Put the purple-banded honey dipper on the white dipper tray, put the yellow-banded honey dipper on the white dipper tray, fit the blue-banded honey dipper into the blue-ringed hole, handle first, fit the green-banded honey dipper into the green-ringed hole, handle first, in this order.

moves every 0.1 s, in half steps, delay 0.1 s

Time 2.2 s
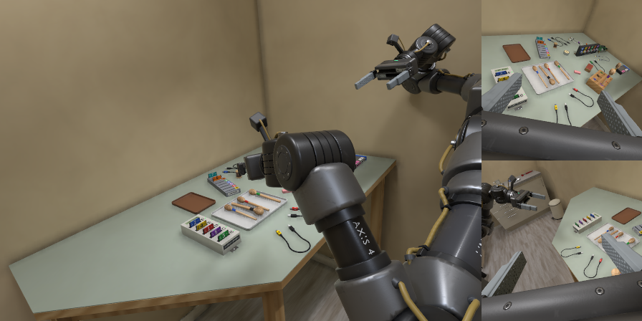C520 R594535473415535461460504591110e673542547 L507562407491535593599494512110e534580302

hold
R500494500 L500494500
R500482500e500482500 L500482500e500482500
R500466500e500466500 L500466500e500466500
R500452500e500454500 L501452499e500454500
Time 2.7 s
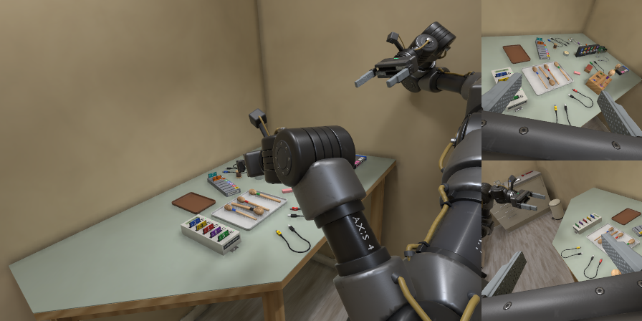C520 R594532473415535461460504591110e673541547 L507560407491535593599494512110e534578302

R503448500e500450500 L503448500e497448500
R503450500e500450500 L500450500e497450500
R500454500e500454500 L500454500e500454500
R500454500e500454500 L500454500e500456500
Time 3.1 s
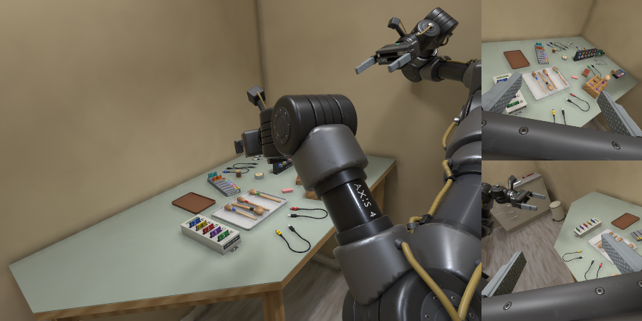C520 R594521473415535461460504592110e673529547 L507548407491535593599494512110e533566302

R500454500e500456500 L500456500e500456500
R500460500e500460500 L500460500e500460500
R500472500e500470500 L500470500e504468501
R500488500
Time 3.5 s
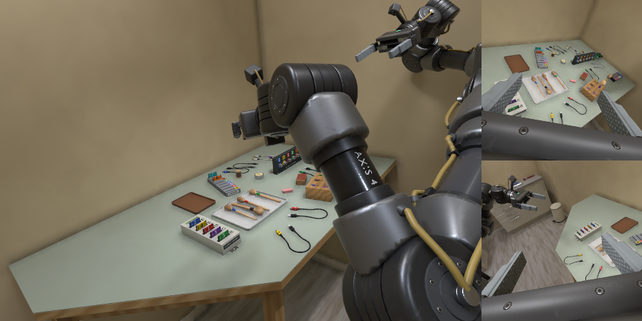C520 R594513473415535461460504592110e673522547 L507540407491535593599494512110e533559302

hold
hold
hold
hold
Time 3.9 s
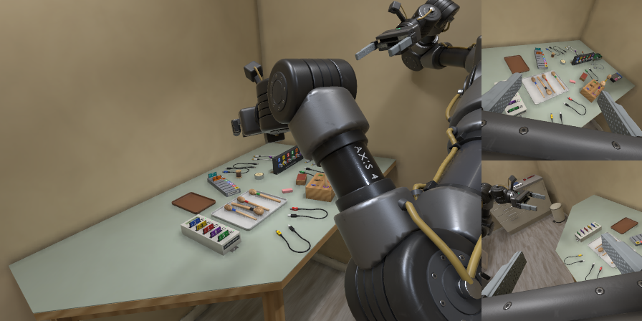C520 R594512473415535461460504591110e673520547 L507540407491535593599494512110e534558302

hold
B500500504
B500500513
B500500527
L500500497 B500500540
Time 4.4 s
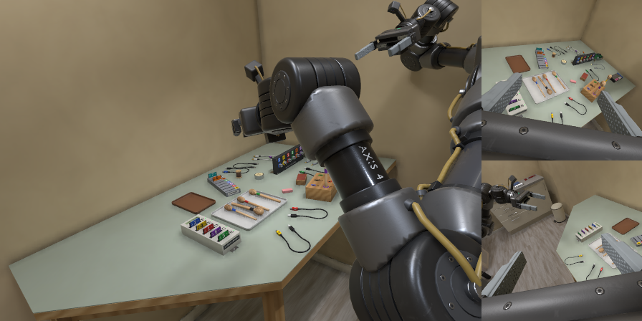C520 R593512472415534460458504591110e670520548 L507540405489535593599494514110e536557300

R499500496 L500500494 B500500551
B500500559
R500500497 B500500568
B500500572
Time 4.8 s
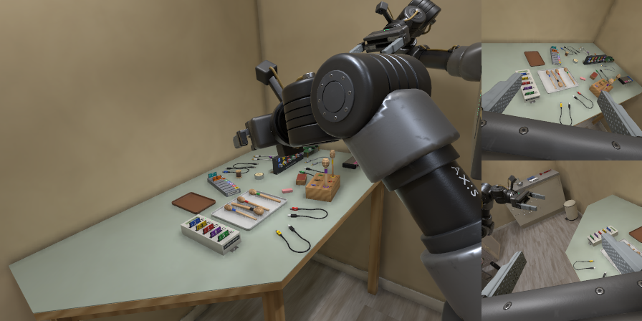C520 R581512459424535445443504582110e639520547 L508540378473535590595494531110e558558277

R499498498 L500498497 B500500573
B500500573
B500500569
L501500502 B500500565
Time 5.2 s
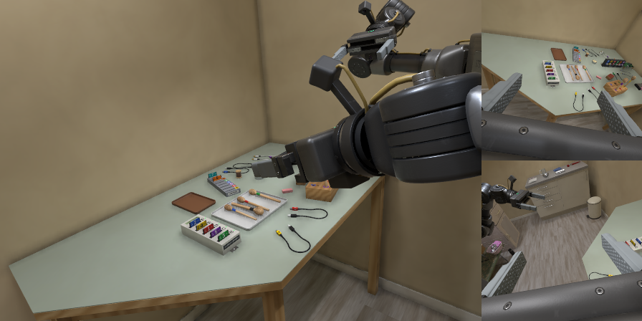C520 R569512440438535430426504567110e606520538 L516540344454535582586494551110e587558258

B500500556
B500500548
B500500535
R501500504 L499498504 B500500523
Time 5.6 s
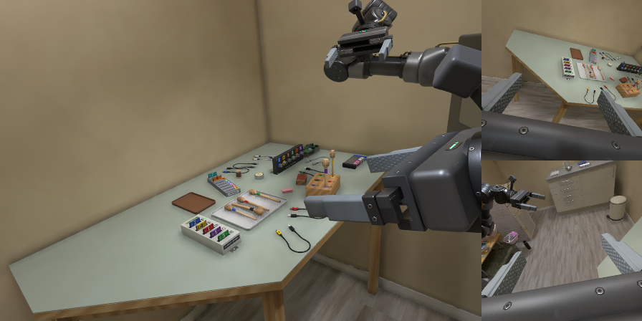C520 R563512426449535421417504556110e589520531 L526540324442535574577494563110e604558250

B500500510
R501500506 L499500504 B506500502
L499500504 B517500499
B530500499
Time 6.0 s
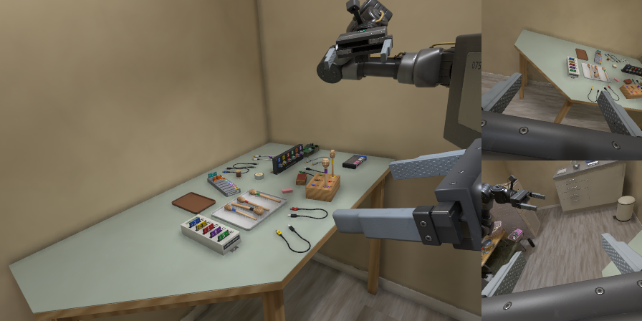C520 R562512422452534419415504552110e580520529 L528539319439534571574494567110e607558248

B541500500
B551500500
B558500500
B561500500
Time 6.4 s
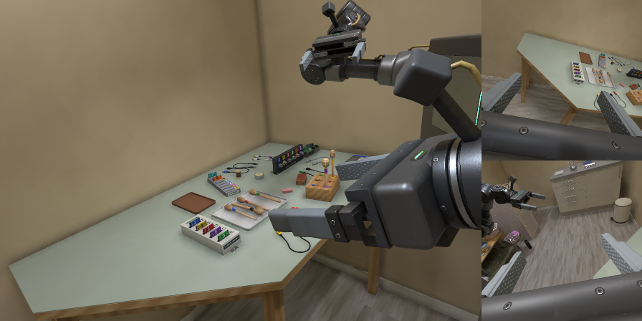C520 R541512426452535419415504552110e559520532 L507540322439535571574494567110e586557252

B561500500
B558500500
B553500500
B546500500
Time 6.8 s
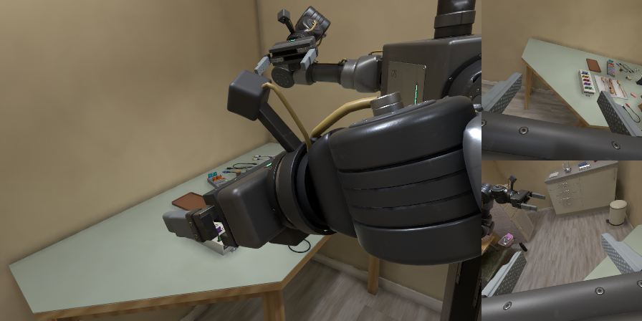C520 R515512430452535419415504552110e534520537 L481540327439535571574494567110e560557256

B535500500
B524500500
hold
B501500496
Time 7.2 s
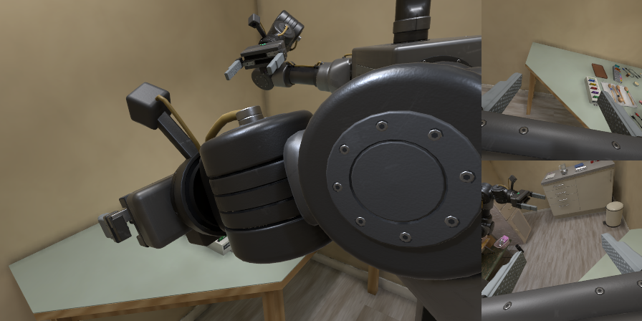C520 R500513433453535419415505552110e523520539 L467540329439535571574494567110e550557258

B499500487
B500500476
Re508492506 B500500465
L493502506 B500500457
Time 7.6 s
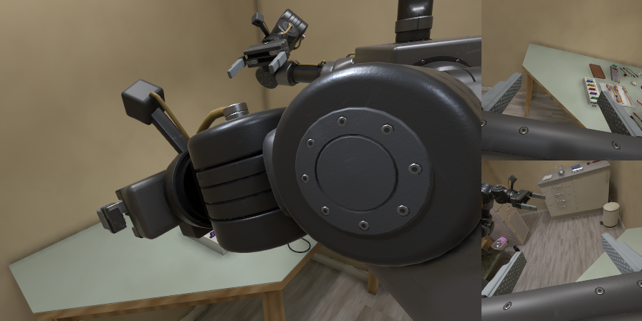C520 R504512436449535421417504555110e528520542 L466539334442535573577494564110e544557260

R501500504 B500500448
Re509494507 B500500441
L503498501 B500500435
B500500431
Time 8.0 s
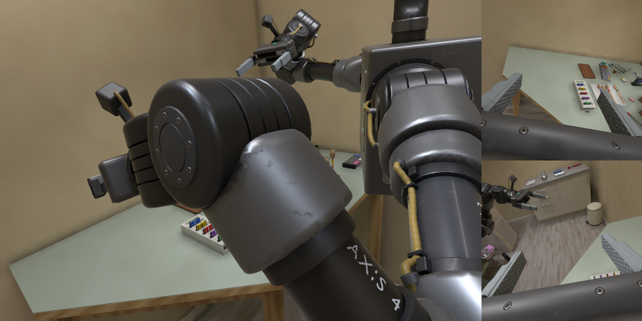C520 R510512453436535431428504569110e559518554 L454540359456535583587494549110e515557274

R499502503 B500500425
Re508496502 L499500503 B500500423
B500500420
R503498500 B500500421
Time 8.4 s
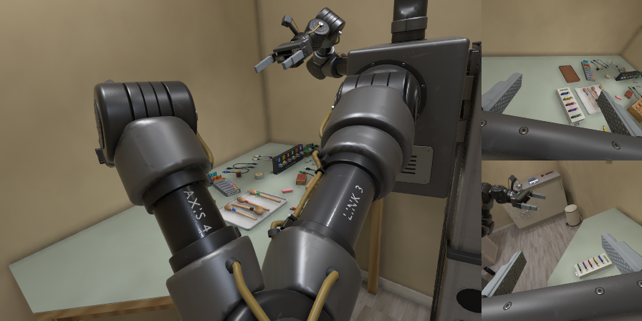C520 R522513472422535448446504584110e596518560 L447540394476535591596494528110e486557298

B500500423
B500500427
B500500430
B500500436
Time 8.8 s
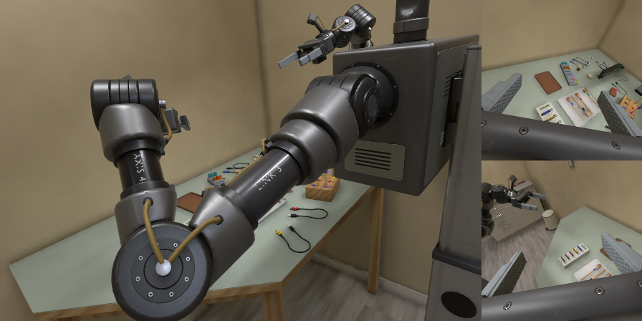C520 R538512487413535465464504593110e623518558 L448540426495535594600494507110e469557319

B500500443
L499498497 B500500451
Re493504500 B500500458
B500500467
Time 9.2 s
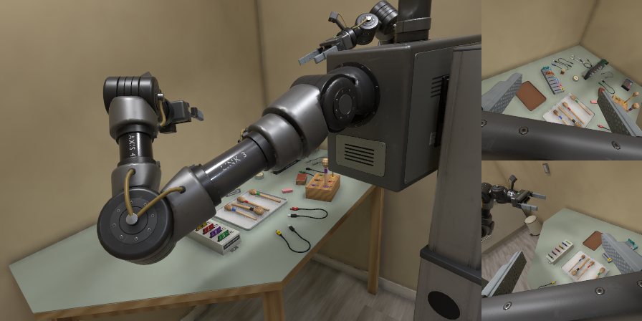C520 R555512497408535483483504598110e654518549 L454540455514535593599494488110e453557348

R496500498e486506502 B500500478
Re484506501 L499502497 B500500488
Re479510502 L498500495
hold
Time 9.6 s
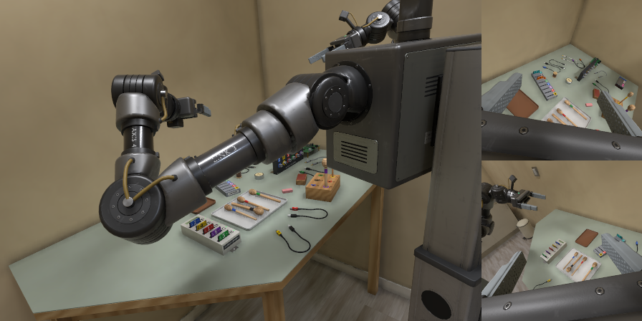C520 R560512499407535488489504599110e657520547 L457540463519535592598494482110e451557355

hold
L502500501
hold
hold
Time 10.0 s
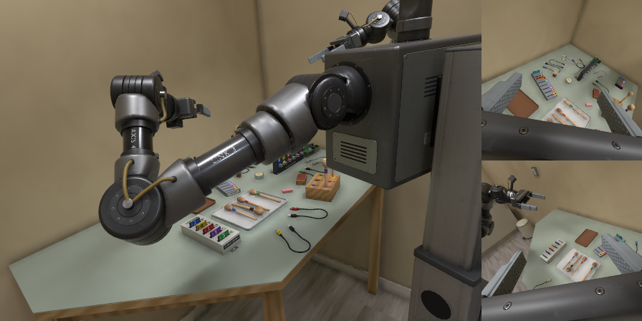C520 R560512499407535488489504599110e656520547 L457540462519535592598494482110e451557354

hold
L527516514497504503492
L557532530493508506484
L580542542491512509500
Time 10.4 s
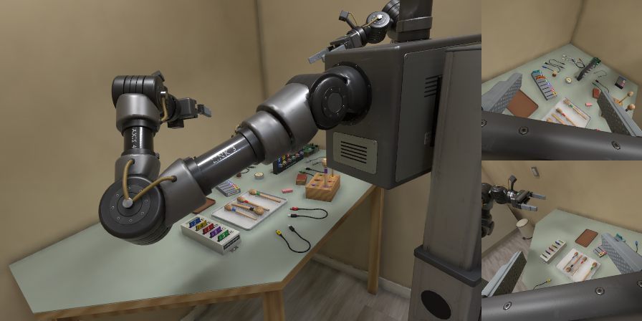C520 R559512499407535488489504599110e656520547 L459541463520536591598494481110e451557355

L588546548490514508487
L581542543490514507500
L566536534493512506500
L558534528496510505492e482486545
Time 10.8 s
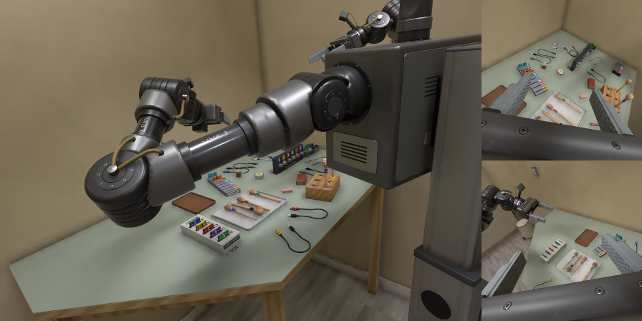C520 R560512499407535488489504599110e656520547 L475550472525543586596498473086e446546358

L567538532494512504500e483548591
L581542543493516506491
L590546549492518507500
L592550550490518507492
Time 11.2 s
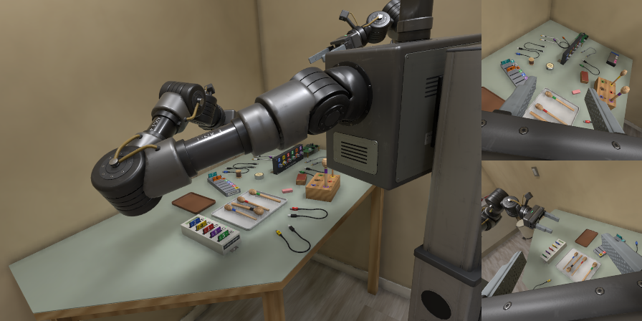C520 R559512499407535488489504599110e656520547 L491559481532549581593501463069e443555381

L594548549490518507500e506534632
L595548547492518507492e506512617
L593550546493518506500e517512613
L591550546491518505492e523514609
